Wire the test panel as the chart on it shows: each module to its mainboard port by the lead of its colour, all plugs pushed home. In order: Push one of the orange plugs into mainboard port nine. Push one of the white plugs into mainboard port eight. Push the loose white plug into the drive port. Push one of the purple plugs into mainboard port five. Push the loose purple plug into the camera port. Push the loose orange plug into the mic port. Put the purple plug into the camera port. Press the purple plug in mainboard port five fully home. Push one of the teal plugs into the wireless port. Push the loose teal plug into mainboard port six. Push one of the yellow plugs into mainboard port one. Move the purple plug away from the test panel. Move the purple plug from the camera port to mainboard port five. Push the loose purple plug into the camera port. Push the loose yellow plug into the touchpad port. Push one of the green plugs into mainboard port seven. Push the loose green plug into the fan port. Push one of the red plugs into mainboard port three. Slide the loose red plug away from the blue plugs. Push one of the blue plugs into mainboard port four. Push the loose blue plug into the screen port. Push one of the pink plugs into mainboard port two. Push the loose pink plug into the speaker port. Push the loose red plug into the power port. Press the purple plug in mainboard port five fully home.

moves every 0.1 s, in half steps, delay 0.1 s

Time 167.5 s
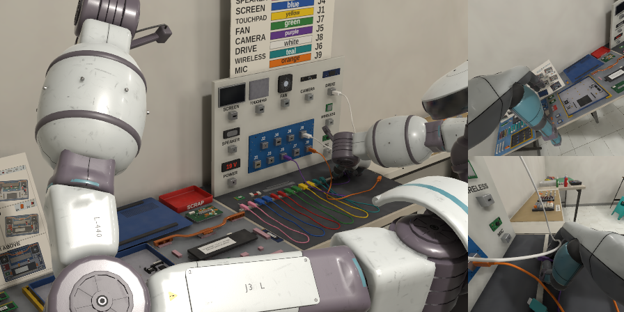C522 R593720754473582551588499548001t524541632i527571635m509554584e668640647 L439600524501600499563499422119t521514652i530370654m506370654e462615414

hold
R500500500
R500498500t501509497i502491496m500502498
R500492500
R502488496t501507497i501492497
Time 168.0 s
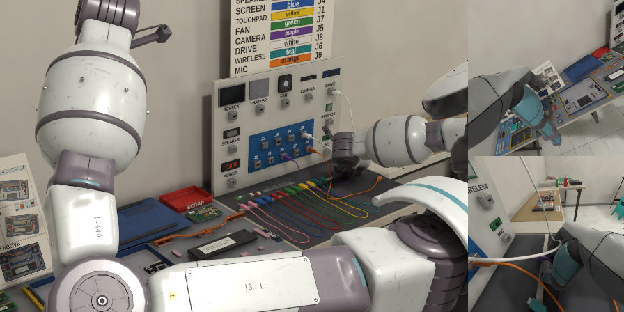C522 R593719754473582551588499548000t524542632i527570635m509554580e668640647 L439600524501600499563499422119t521514652i530370654m506370654e462615414

R512486486506498494500t502508497
R523488472509494488500e533486496
R531486462513494483500e542484493
R534480456516492481500e542484493
R538476451519490477500
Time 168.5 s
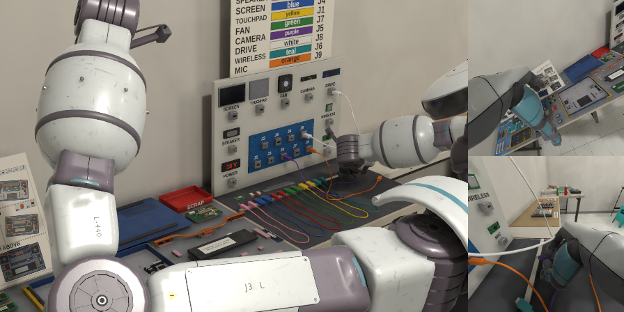C522 R598715748479580556585486551000t524544632i527570636m509555579e678636646 L439600525501600499563499422119t521514652i530370654m506370654e462615414

R540468450520490476500
R541464447522490475500
R539456448524490474500e547484488
R540456450521492473500e542480488
R538456454521492473500e543486486
